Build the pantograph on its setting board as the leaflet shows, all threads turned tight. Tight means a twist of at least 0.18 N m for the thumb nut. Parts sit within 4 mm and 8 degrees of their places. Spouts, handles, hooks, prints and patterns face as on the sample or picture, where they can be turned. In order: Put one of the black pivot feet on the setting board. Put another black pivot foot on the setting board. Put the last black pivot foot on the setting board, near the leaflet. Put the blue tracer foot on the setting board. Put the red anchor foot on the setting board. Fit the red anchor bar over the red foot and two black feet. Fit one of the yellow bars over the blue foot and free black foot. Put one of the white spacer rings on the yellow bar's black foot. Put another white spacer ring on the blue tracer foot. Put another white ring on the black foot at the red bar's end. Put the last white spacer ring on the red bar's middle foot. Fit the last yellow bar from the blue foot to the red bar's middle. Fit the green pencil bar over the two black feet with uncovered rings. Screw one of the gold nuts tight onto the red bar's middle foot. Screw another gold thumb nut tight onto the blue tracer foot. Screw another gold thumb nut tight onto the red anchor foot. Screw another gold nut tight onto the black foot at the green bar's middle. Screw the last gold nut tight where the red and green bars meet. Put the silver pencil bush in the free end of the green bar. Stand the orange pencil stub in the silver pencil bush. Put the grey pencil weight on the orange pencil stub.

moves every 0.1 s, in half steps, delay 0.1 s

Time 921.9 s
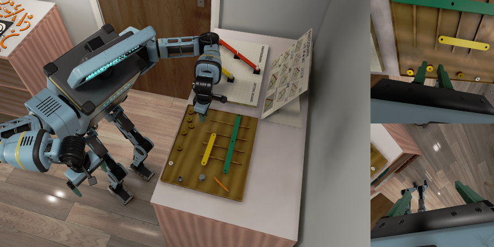C554 R405759375499600501437500422110e328703379 L508790465500600501460501408027e520747540

L433500421500494500500e487490406
L433500419498494499500e480488406
L432502418498494499500e475494408
L431508420499494502500e469500408
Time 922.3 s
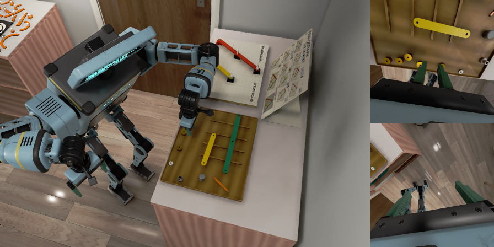C554 R405759375499600501437500422110e328703379 L493790447500600501465501406027e517745519

L433518421499494502500
L436530424500494500500
L444548436498494499500
L455560448498494499500
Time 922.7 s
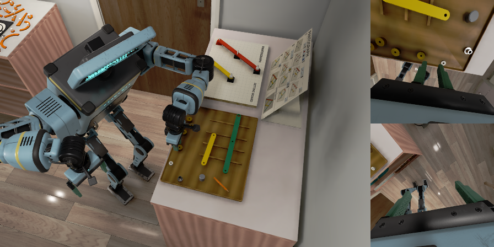C554 R405759375499600501437500422110e328703379 L479794430500600502469502405027e509747499

L473556469
L488544485500498500500
L498526495
L500512500
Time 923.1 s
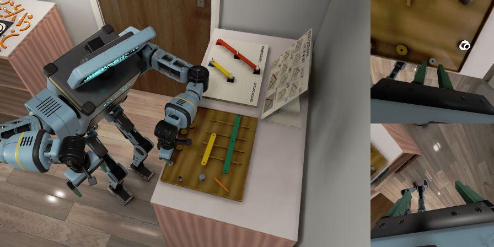C554 R405759375499600501437500422110e328703379 L472806422500600502472502404027e504753491

hold
hold
hold
L500500500
hold
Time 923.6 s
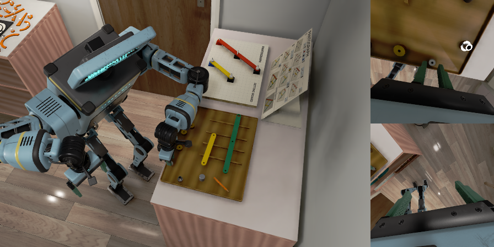C554 R405759375499600501437500422110e328703379 L472807422500600501472501404027e504753491

hold
L500520500
L500538500
L500534500
L500518500
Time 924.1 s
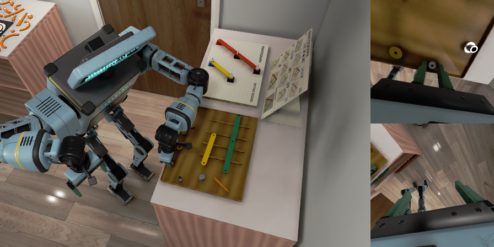C554 R405759375499600501437500422110e328703379 L472812422500600502472502404027e504756491

hold
hold
L500500500498498499487
hold
